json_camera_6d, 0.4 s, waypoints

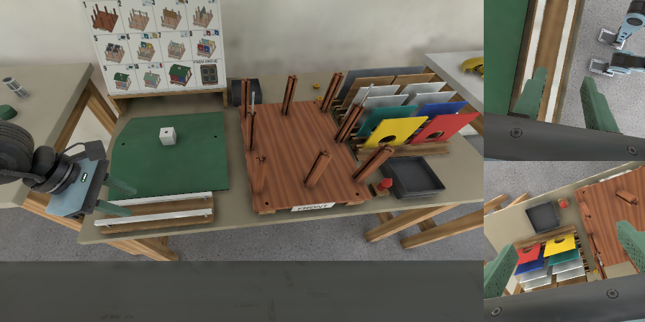R 398 -130 164, 0 56 83, -100 0 0, 110. L -249 88 441, 43 48 77, 10 81 -57, 38. Base. Head 0 56. Camera 1312, 0 -57 -82
{"right": {"position": [0.398, -0.130, 0.164], "rotation": [0.003, 0.826, -0.564, -1.000, 0.002, -0.003], "gripper": 0.110}, "left": {"position": [-0.249, 0.088, 0.441], "rotation": [0.899, -0.323, -0.297, 0.104, 0.814, -0.571], "gripper": 0.038}, "base": [0.000, 0.000, 0.000], "head": [-0.002, 0.970]}

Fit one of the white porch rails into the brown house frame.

{"right": {"position": [0.398, -0.130, 0.165], "rotation": [0.003, 0.826, -0.564, -1.000, 0.002, -0.002], "gripper": 0.110}, "left": {"position": [-0.257, 0.121, 0.485], "rotation": [0.901, -0.322, -0.290, 0.108, 0.815, -0.569], "gripper": 0.034}, "base": [0.000, 0.000, 0.000], "head": [-0.010, 0.969]}
